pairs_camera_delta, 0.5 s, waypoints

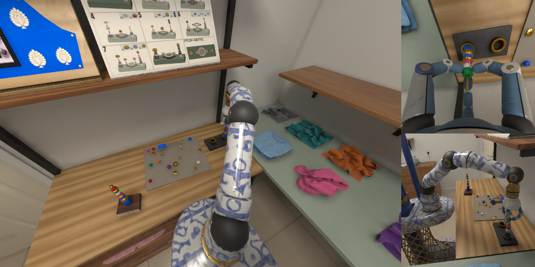R 174 -61 879, 0 72 69, -97 -16 17, 21, tips 0 -19 132, 16 8 133, -17 10 132. Base. Camera 1500, 0 -72 -69

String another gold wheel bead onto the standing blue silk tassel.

position x=+0 y=-3 z=-3 grip=+9 thumb thumb_x=+0 thumb_y=-4 thumb_z=+0 index index_x=+5 index_y=+3 index_z=+0 middle middle_x=-3 middle_y=+2 middle_z=+0 | base forward=+0 left=+0 turn_left=+0.0
